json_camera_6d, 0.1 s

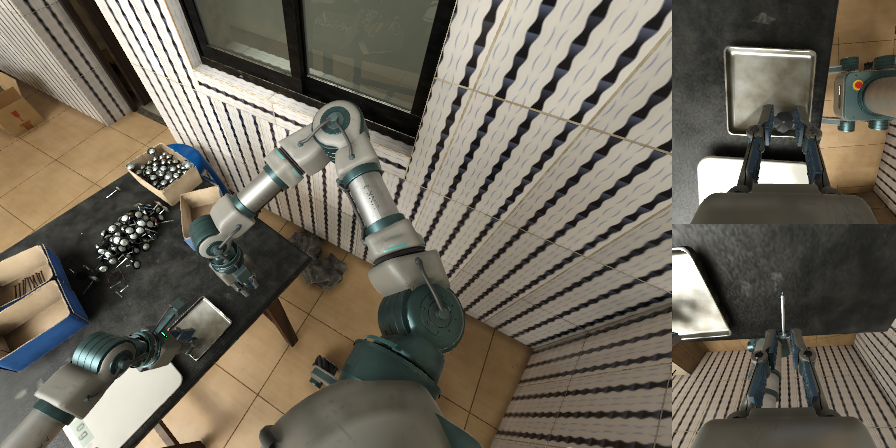R -220 156 764, 11 61 79, 66 -64 40, 16. L -338 271 719, 23 23 95, 80 51 -31, 25. Base. Camera 789, 0 -53 -85
{"right": {"position": [-0.220, 0.156, 0.764], "rotation": [-0.747, -0.474, 0.466, 0.656, -0.639, 0.403], "gripper": 0.016}, "left": {"position": [-0.338, 0.271, 0.719], "rotation": [0.558, -0.827, 0.065, 0.799, 0.514, -0.313], "gripper": 0.025}, "base": [0.000, 0.000, 0.000]}

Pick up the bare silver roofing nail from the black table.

{"right": {"position": [-0.220, 0.156, 0.764], "rotation": [-0.747, -0.474, 0.465, 0.656, -0.638, 0.403], "gripper": 0.014}, "left": {"position": [-0.340, 0.275, 0.718], "rotation": [0.548, -0.833, 0.072, 0.804, 0.501, -0.320], "gripper": 0.023}, "base": [0.000, 0.000, 0.000]}
